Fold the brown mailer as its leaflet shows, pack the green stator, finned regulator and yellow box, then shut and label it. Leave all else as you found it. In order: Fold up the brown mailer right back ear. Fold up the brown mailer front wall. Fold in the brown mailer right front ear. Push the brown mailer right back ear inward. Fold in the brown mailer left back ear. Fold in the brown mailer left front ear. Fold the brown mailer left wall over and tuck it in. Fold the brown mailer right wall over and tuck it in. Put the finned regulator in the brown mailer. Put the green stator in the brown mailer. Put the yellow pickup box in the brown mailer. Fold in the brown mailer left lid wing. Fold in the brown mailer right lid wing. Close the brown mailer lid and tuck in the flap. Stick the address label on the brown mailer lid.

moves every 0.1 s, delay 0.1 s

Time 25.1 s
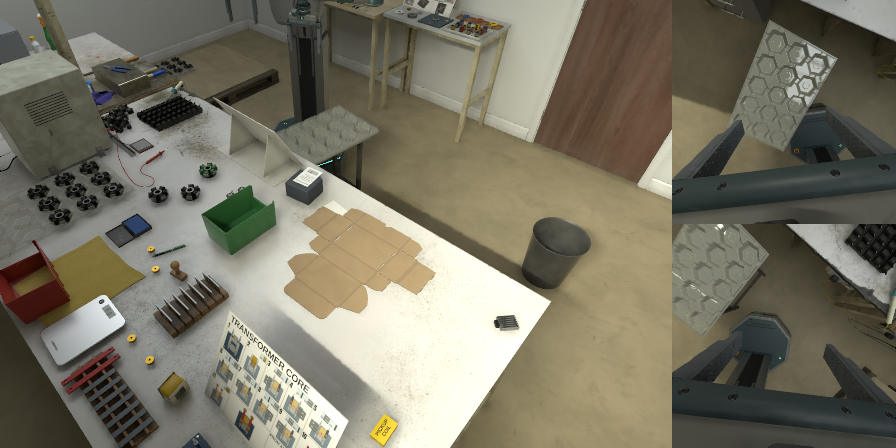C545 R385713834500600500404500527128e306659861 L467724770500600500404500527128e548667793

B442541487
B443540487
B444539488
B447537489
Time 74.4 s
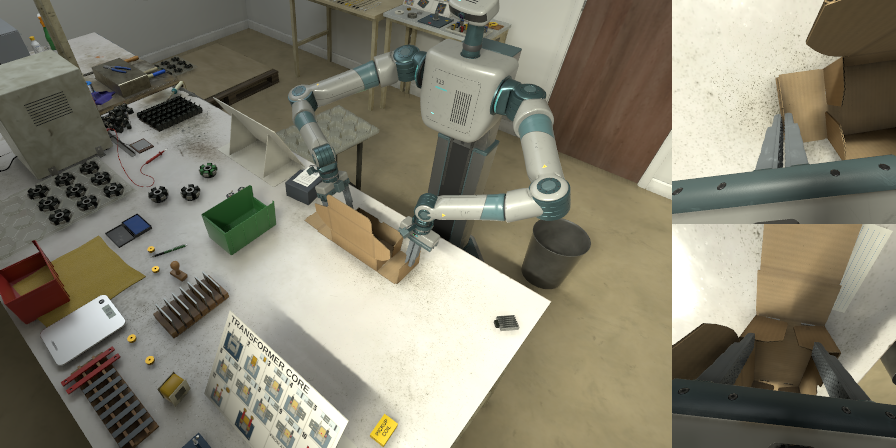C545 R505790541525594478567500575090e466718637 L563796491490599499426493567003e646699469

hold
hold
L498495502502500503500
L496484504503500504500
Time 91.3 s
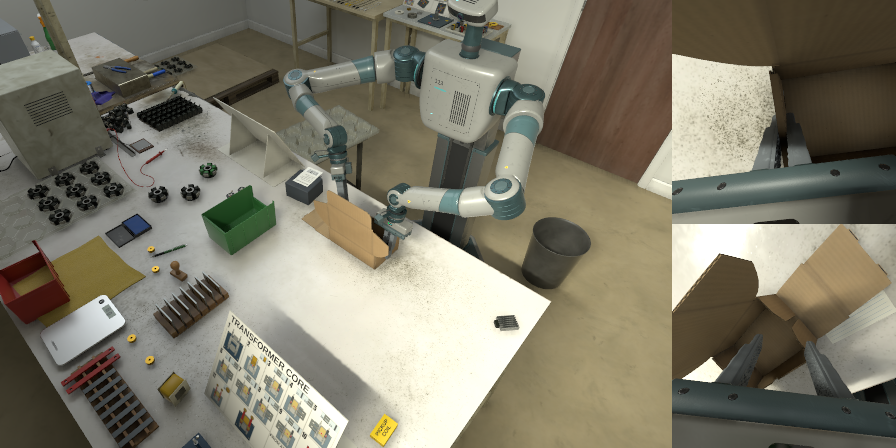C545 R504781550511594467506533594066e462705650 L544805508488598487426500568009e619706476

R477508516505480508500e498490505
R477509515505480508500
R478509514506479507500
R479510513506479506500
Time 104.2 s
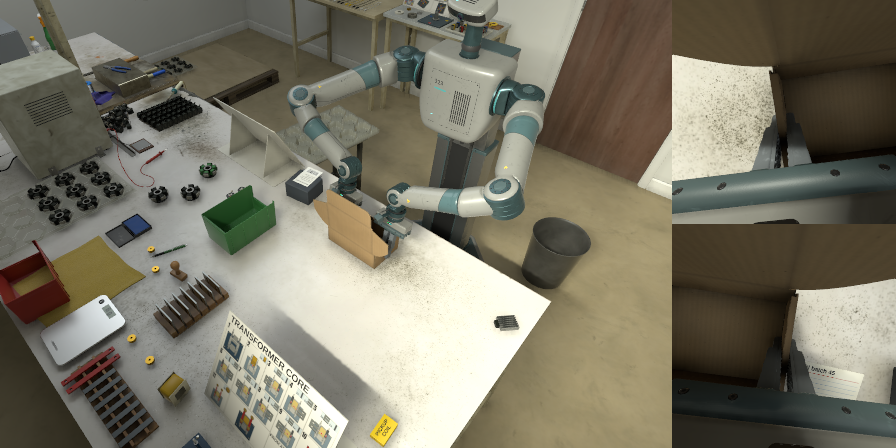C545 R503805546488599487426500568008e468710622 L543805508488598487426500568009e618706476

hold
hold
R502499500500500500500
L501494501
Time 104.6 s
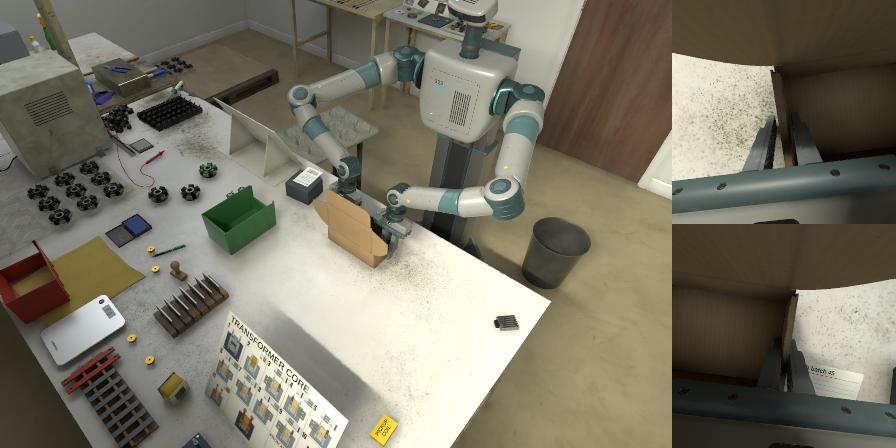C545 R503805546489599487426501568008e467710622 L543805508488598487426500568024e618705476

L502475501
L502455502
R501499501 L500442503e504464494
L499444507500503501500e502464496
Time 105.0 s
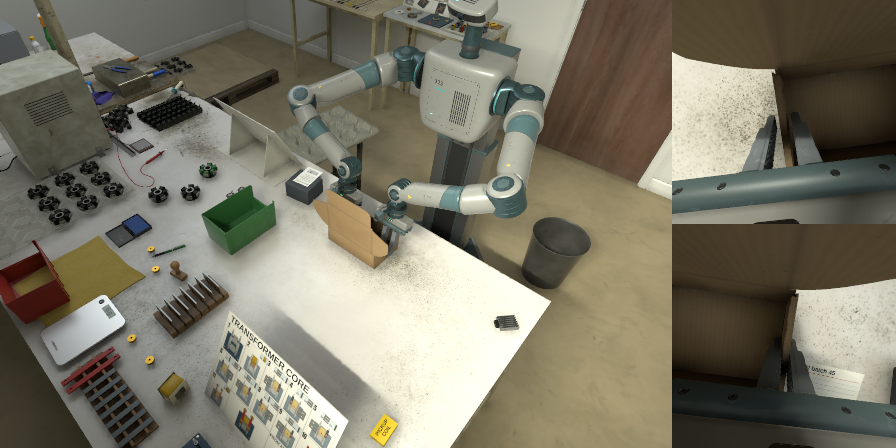C545 R503805545488599487426500568008e468710622 L544795508487598487426500568024e620698475

L496460511499508504500
L493478515497514508495
L491492518496517511500
L490495519496519512497
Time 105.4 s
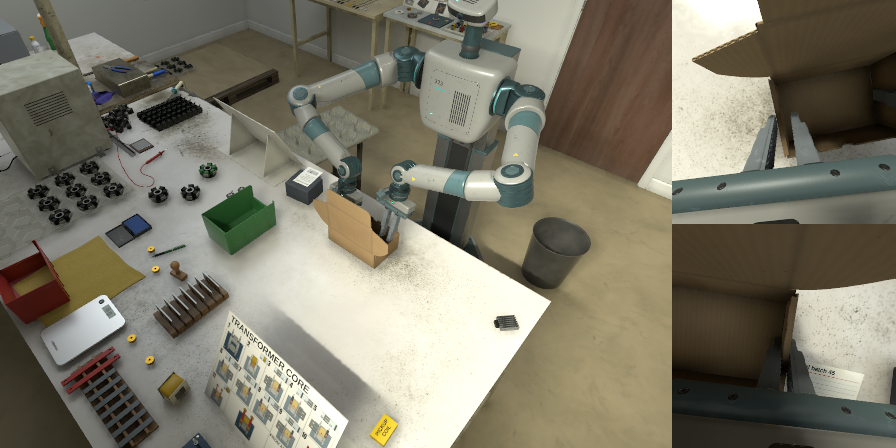C545 R503805546489599487426500568008e467710622 L542782512480597486434497575019e621692474

L490497520496520512500
L490497520496520512497
L490497521496519512500
L490496521496519513497e508508498
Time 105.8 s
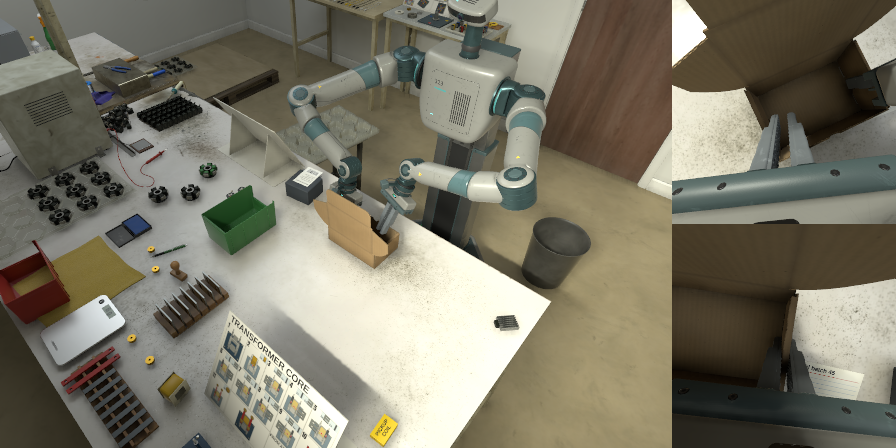C545 R503805546489599487426500568008e467710622 L538781518465593488453493588013e623694473

L490496521496519513500
L490496521496520513500
L491496522496520512500
L491496522496520512500
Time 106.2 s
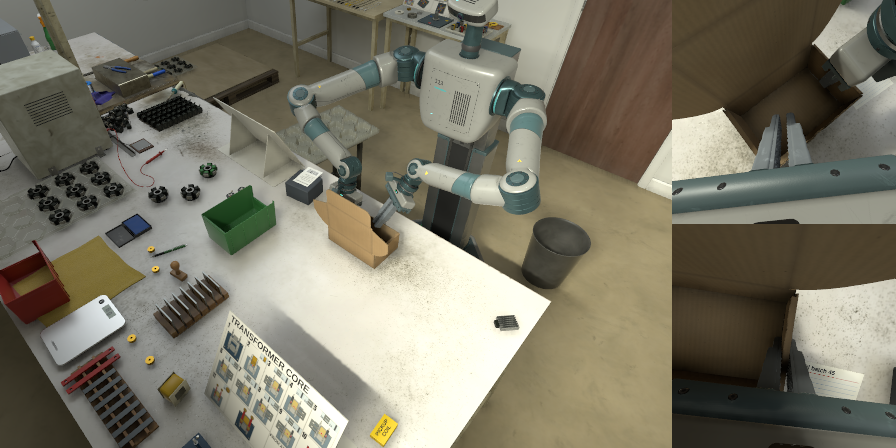C545 R503805546489599487426500568008e468710622 L534780526447585495479493598010e627698472

L490495522496519512500
L490496523496518512490
L487497525496517511500e499512502
L482498528497515510500e489510505
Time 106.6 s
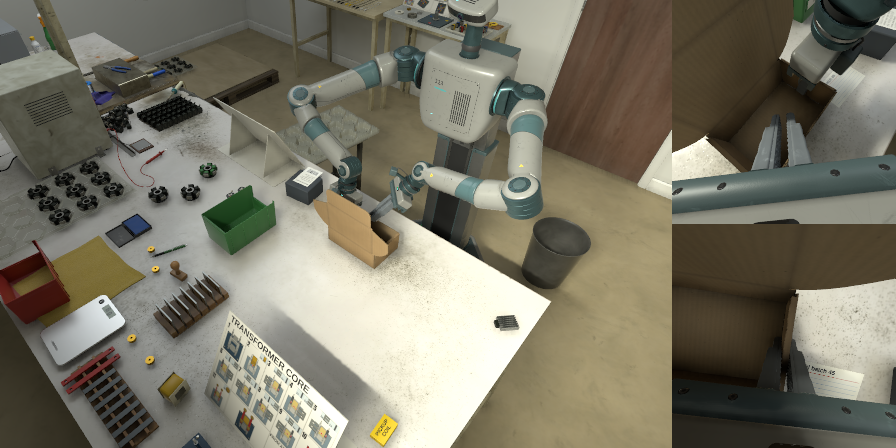C545 R503805546488599487426500568008e468710622 L530779533437577504501496600005e629701472

L472502534498511507500
L464507539499506504500
L457513542e447522526
L459516540e450523528
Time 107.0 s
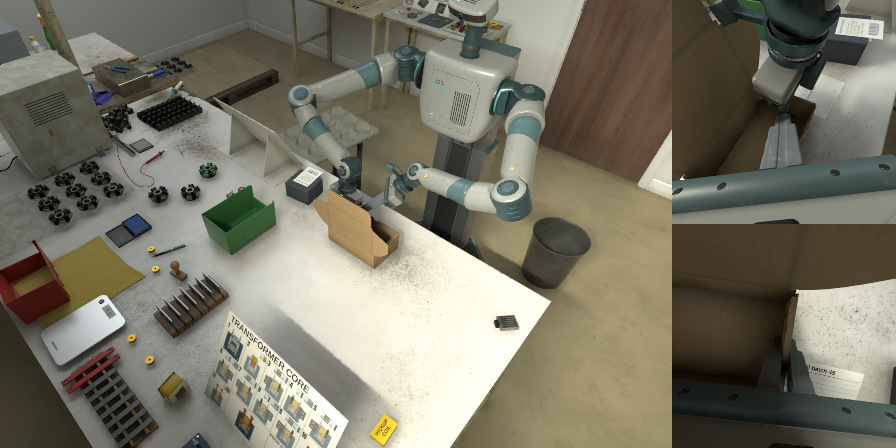C545 R502805546489599487426500568008e467710623 L520781546431571511516500599000e616708478

L470511529e464515521
hold
hold
hold
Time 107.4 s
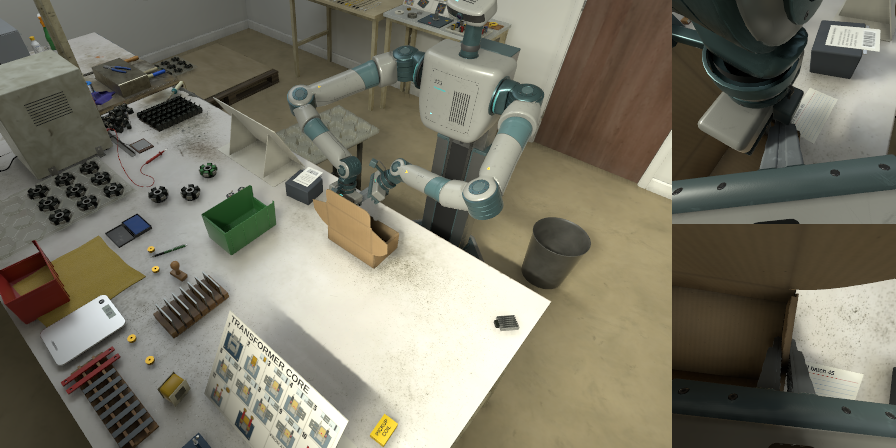C545 R502805546489599487426500568008e467710622 L510785555430571511516500599000e607712483

hold
hold
hold
L502499500
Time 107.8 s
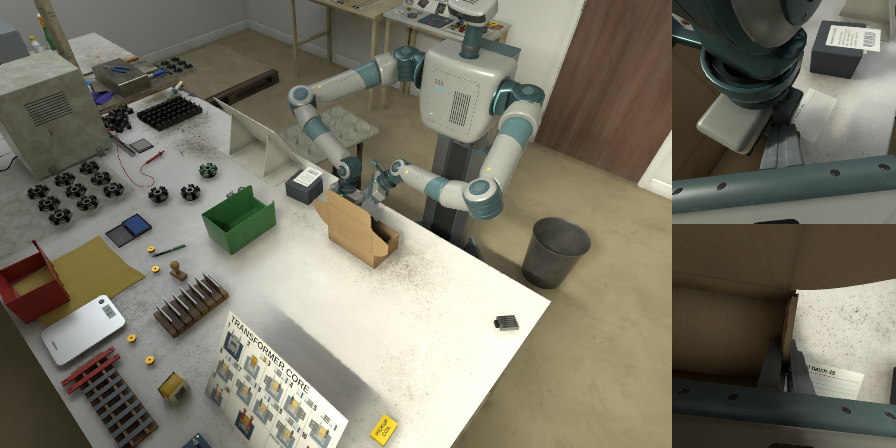C545 R503805546489599487426500568008e468710622 L510785555430571511516500599000e607712483

L503499500
hold
hold
hold
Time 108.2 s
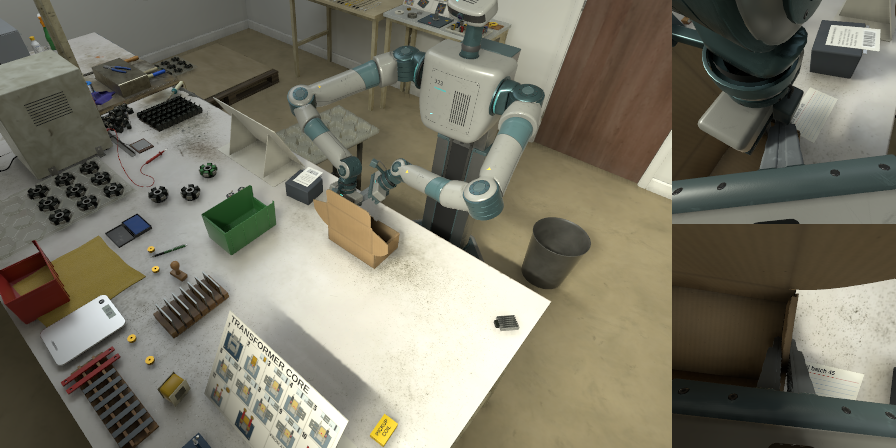C545 R503805546489599487426500568008e467710622 L510785555430571511516500599000e607712483

R501499500500500500507 L501503501
L501508501
R501500500 L501512501
R501501500 L501514500
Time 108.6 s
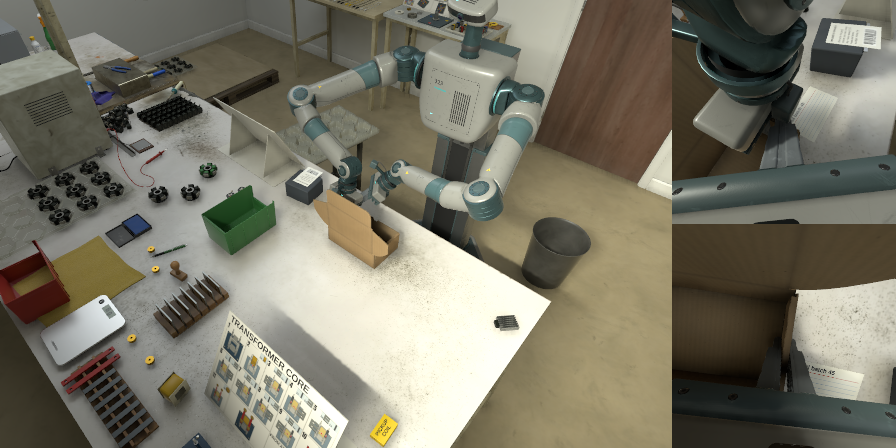C545 R503805546488599487426500568009e468710622 L510786555430571511516500599000e607713484

R501502500 L502516499
R501504500 L502520499
L502520499
R501502500500499500507
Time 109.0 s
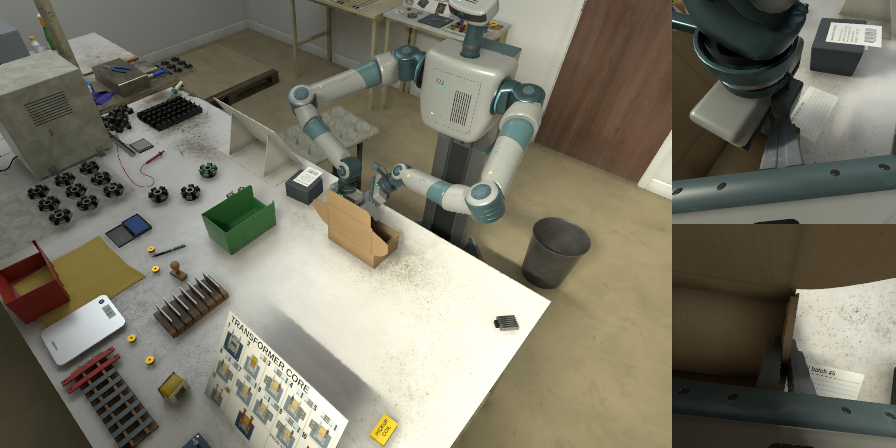C545 R503806546488598487426500568010e468710622 L511788555429569512516500599000e609717484

hold
L501517500
R501501500500500500500
hold
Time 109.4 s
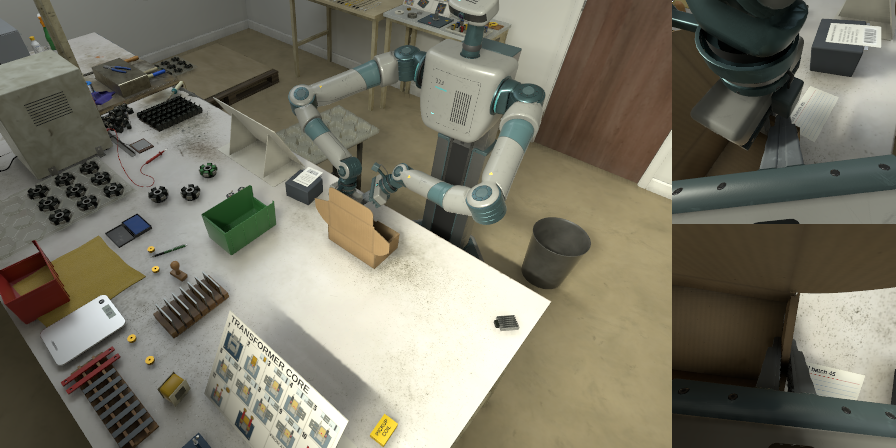C545 R503806546489598487426501567009e468710622 L511788555428568512516500599000e610718483

hold
hold
hold
R500500500
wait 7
R500500500500500500515 L501519500
R500496500 L501521500
R500478500
R499456500 L503518498499500496500
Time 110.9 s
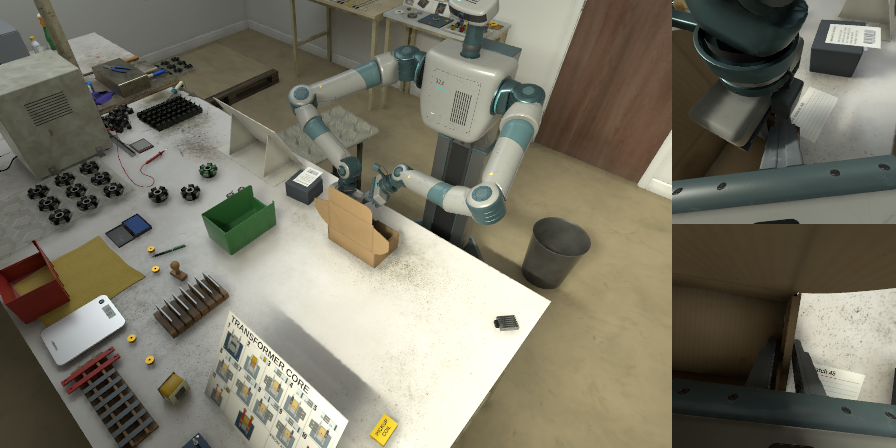C545 R503804546489598487426501567024e467709622 L510788555428568512516500599000e610719484

R499441501 L504499497
R497438504500500500505 L506479495499499495500e494472495
R489442514 L511470490499494495500e498469492
R482446525499500501510 L519469484500489495500e504473491
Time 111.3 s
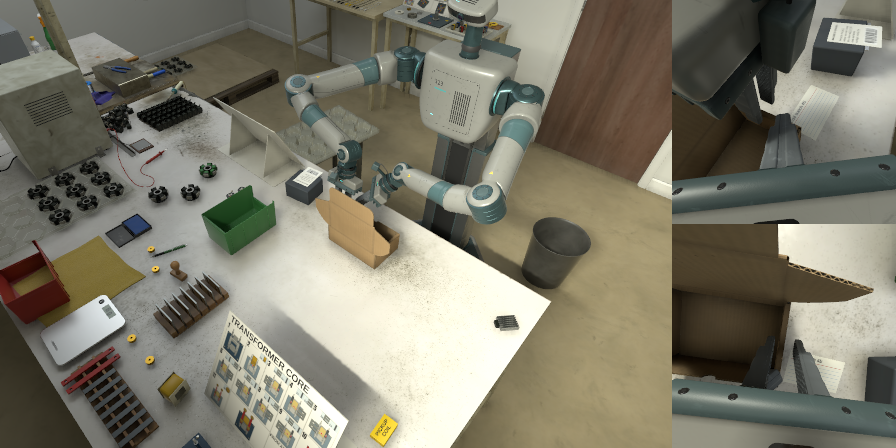C545 R502786546489598486426501567029e465701624 L511785553430570512515499599000e610716483

R477449534 L528482478501483494500e511486491
R474452537499500502509 L532492472502480494500e516497492
R472454536499500502500 L533498470502479494500e517500492
R470457535499500502510 L534500468502478494500e517502493
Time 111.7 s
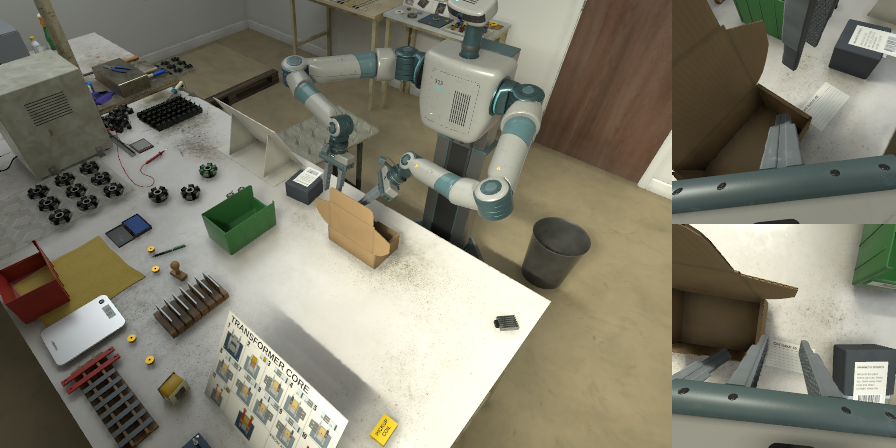C545 R492765559487598484426501567048e461687644 L522778544434575497492497600000e615710479

R468458535 L534500469502478493500e515502494
R466460536499500501511 L534500470502478493500e514500494
R463462536499500501500 L534500471502479493500e514499494
R460465535499500502512 L534499470502478494500e514498494
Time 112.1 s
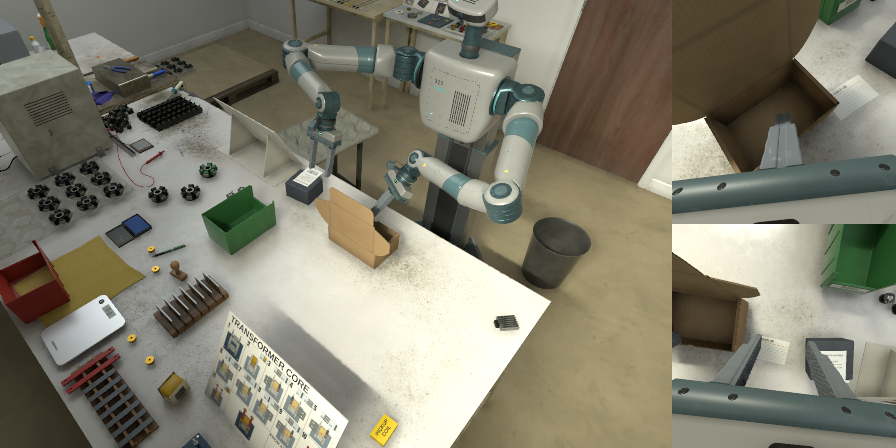C545 R479751572486597482426501567069e461680664 L534779533444581483465496594000e620710476

R457468534499500502500 L535500470502478494500e514499495
R455470534499500502511 L535500469502478493500e515498494
R454470534 L536499469502479494500e517498495
R454470535499501502518 L537497469501481494510e521494492
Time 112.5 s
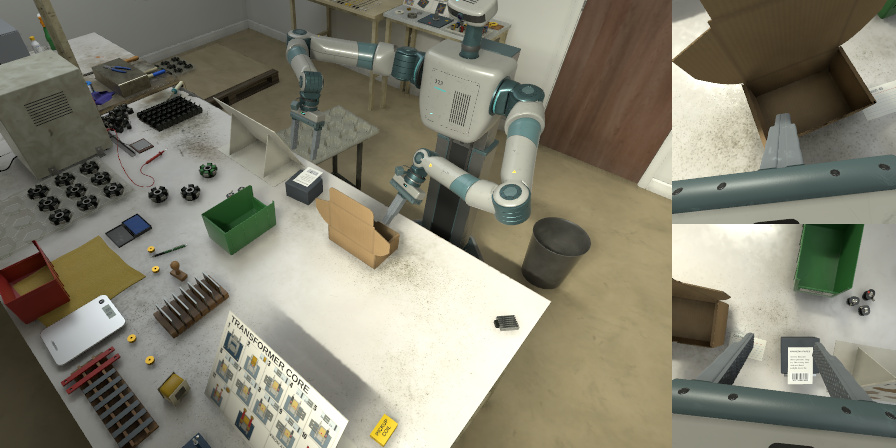C545 R463740584484597481426501567092e465679682 L546778522456585472441497581000e626709474

R454471534499501502500 L539496467501483495509
R457473533 L540494465500486496521
R471481522 L542492462500490498500
R487490511500500501500 L544490459499494499522e560484487
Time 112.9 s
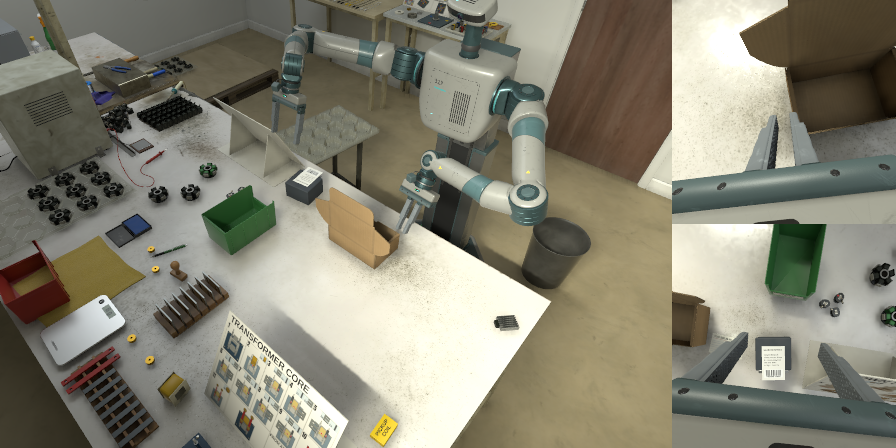C545 R448731596483596479426501567110e469679693 L559776510466587465428499569021e639706471

L546488456499497500500e569481490
R501498500 L547487455499498501517e574481495
L547486454498498501500e575482500
L546486453498497501514e575484505
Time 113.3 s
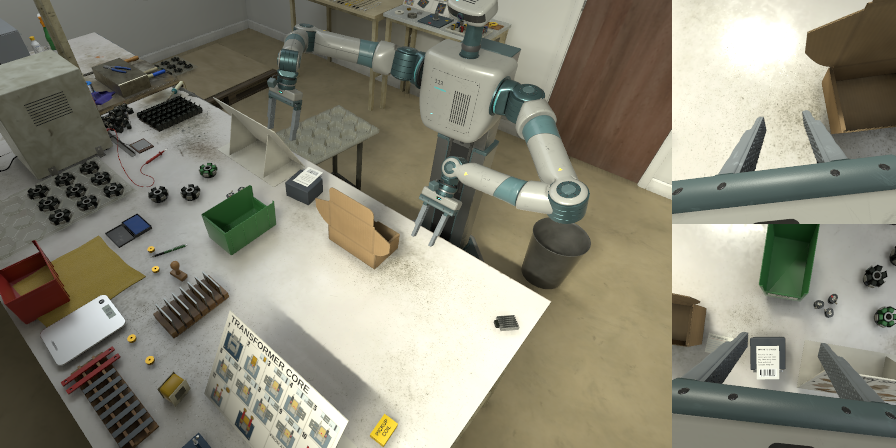C545 R447730596482596479426501567110e469679694 L576772493467587463425500567058e665700468

L545485452498496501500e572485510
L545486452498495501511e569486514
L545486451498494501500e567487517
L545486451498494502517e561487521
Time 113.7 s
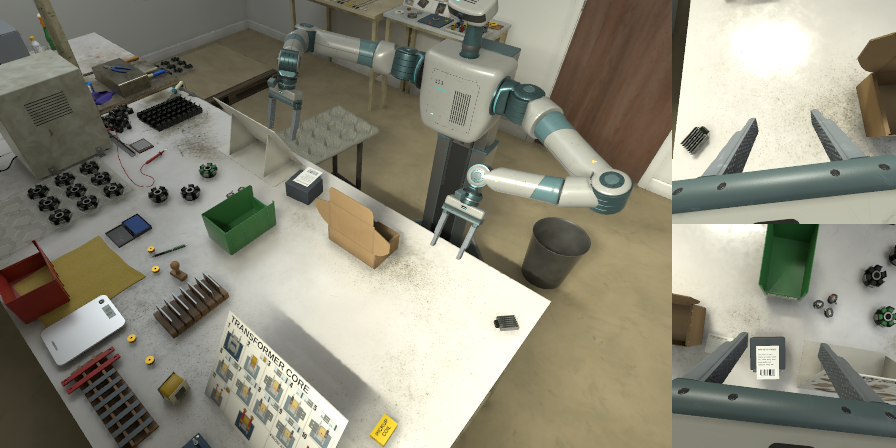C545 R447730596482596479426501567110e469679694 L591767476468586459422500562083e691694472

L544486451498494502500
L542486454498494501500
L529491468
L515495484
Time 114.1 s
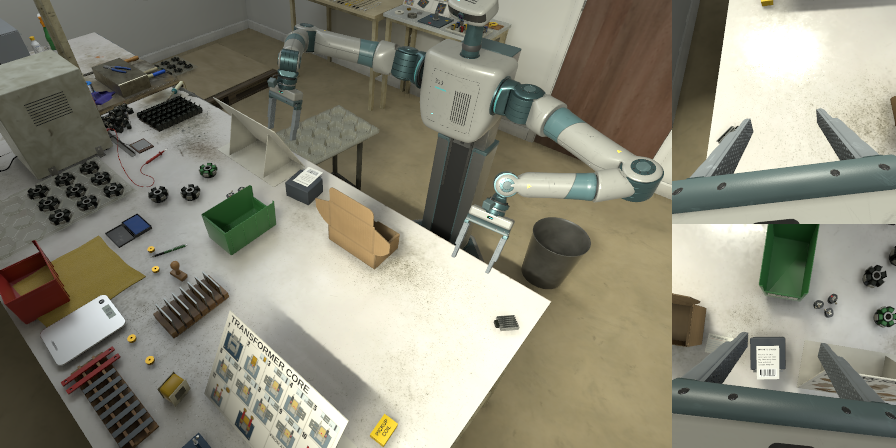C545 R447730596482596480426501567110e469679693 L605763461469584456418500557100e707692479

L504498496499499500500
hold
hold
hold
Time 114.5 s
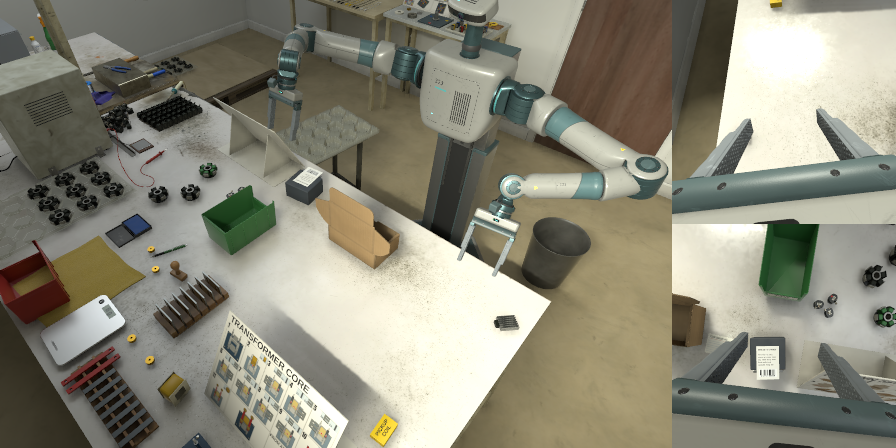C545 R447730596482596480426500567110e469679693 L606763459470584455417500556100e711691481

hold
hold
R501499502
hold
hold
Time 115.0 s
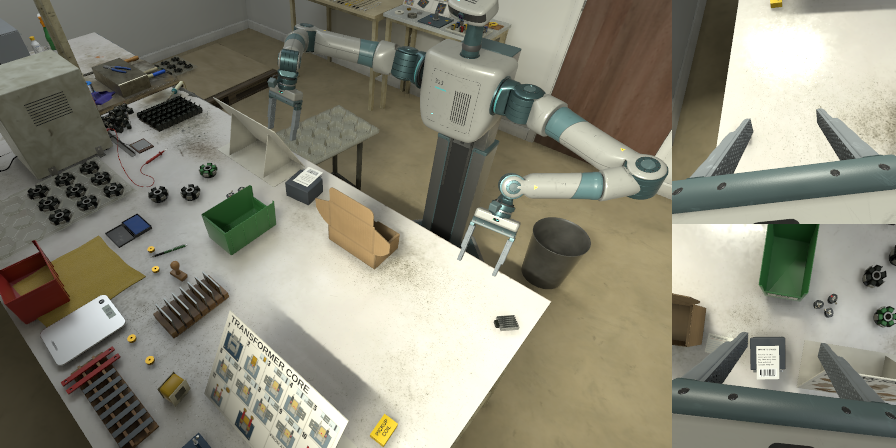C545 R447730596482596480426500567110e469679694 L607763459470584455417500556100e710691481

hold
L510508493504494500500
L520517486507487499500
L527523481510483498500
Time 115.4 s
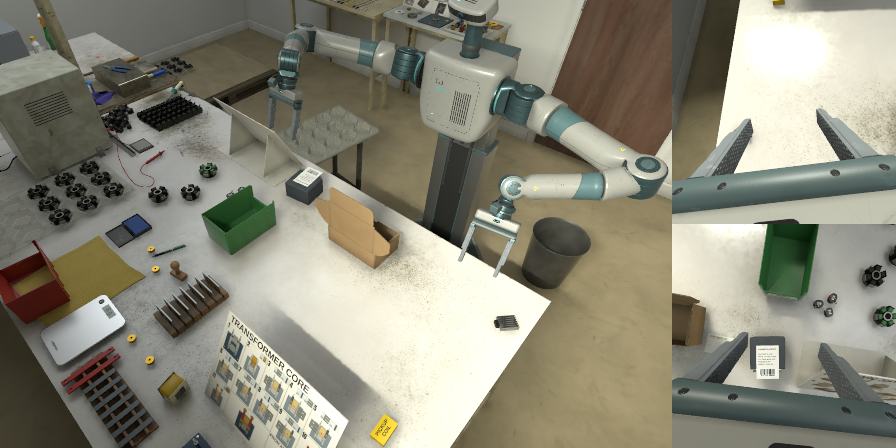C545 R447730597482596480426500567110e469679694 L609765457473586456414498551100e711692481

L529524480511482497500
L528523480511482497500
L528523481510482497500
L528523482510482497500
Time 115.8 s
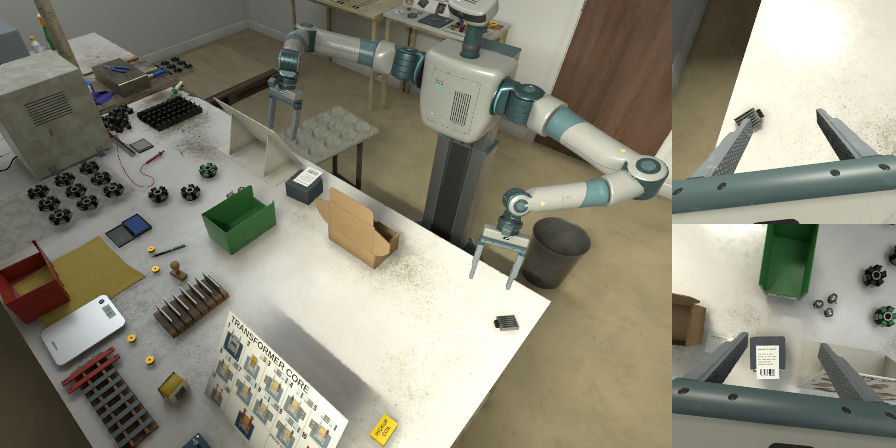C545 R447730596482596480426500567110e469679694 L619774449485592464405496530100e712693482

L528523482510482497500e495499497
L527522481510482497500e493499496
L527522481510482497500e493501496
L528523482511481497500
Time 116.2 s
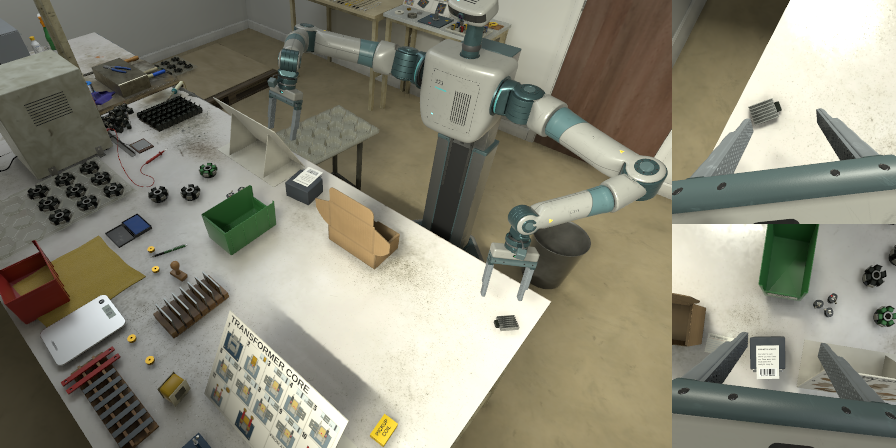C545 R447730596482596480426500567110e469679694 L629783442495596474400497508100e711693481

L526521483510482497500
L518514489507488498500
L509506495
hold
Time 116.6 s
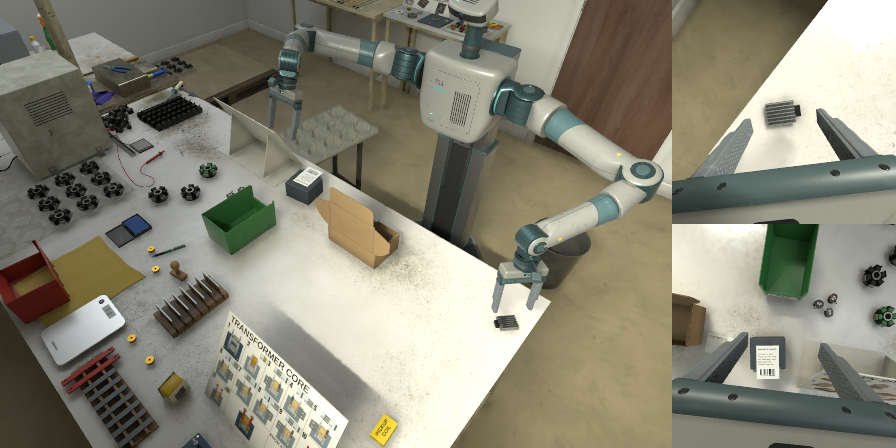C545 R447730596482596480426500567110e469679694 L635789438501599483400500491100e709694480

hold
hold
L501520500
L501540499
L502551500
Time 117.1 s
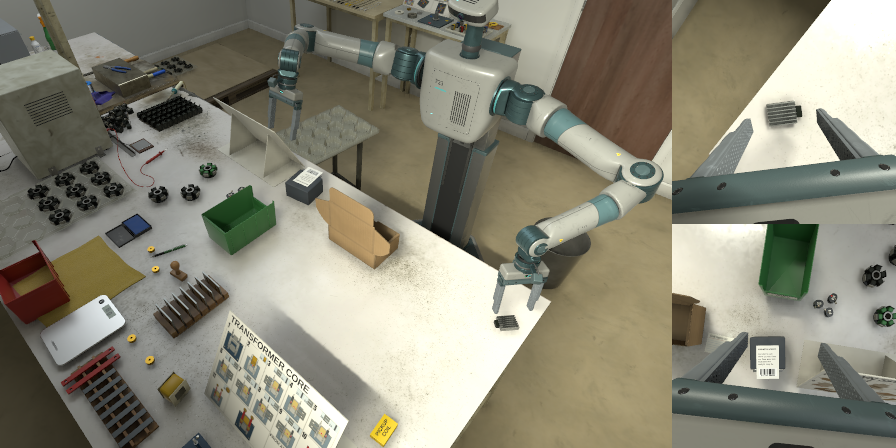C545 R447730597482596480426500567110e469679694 L636790437501599483400500491100e709695480

L501546500
L501531501
L501516501
L500505501
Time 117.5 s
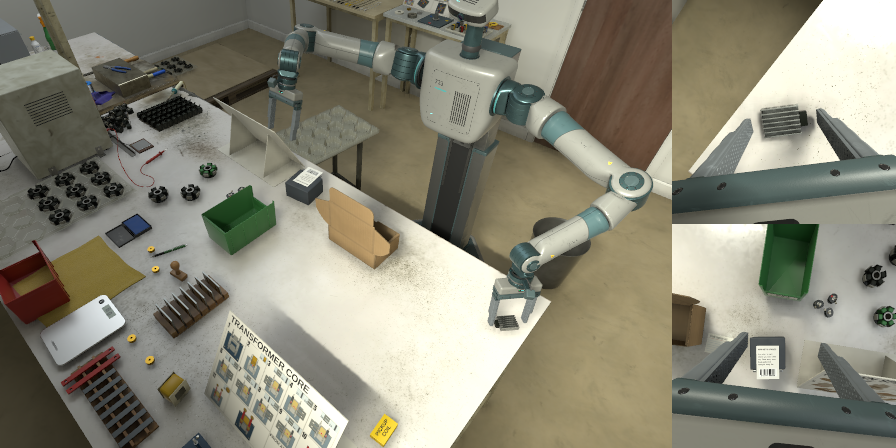C545 R447730596482596480426500567110e469679694 L636807437502599483400500491100e704701478

hold
hold
L500499501500500500479
hold
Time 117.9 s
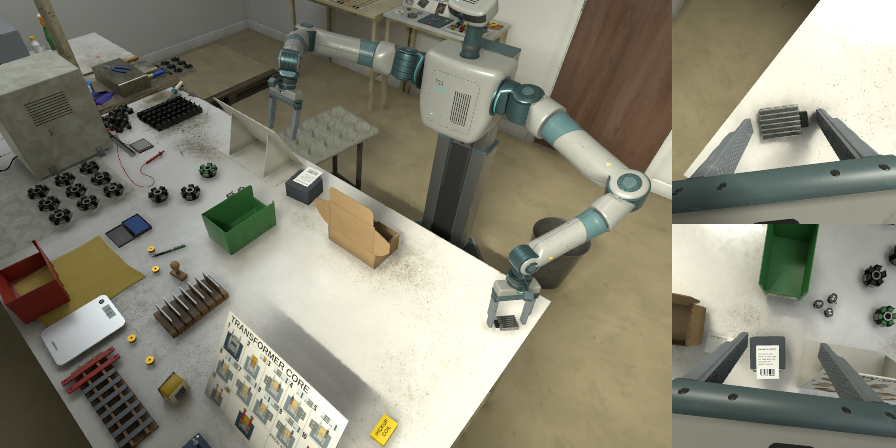C545 R447730596482596480426500567110e469679694 L636808437502599483400500491100e704702478

hold
hold
L501499501500500500479
hold
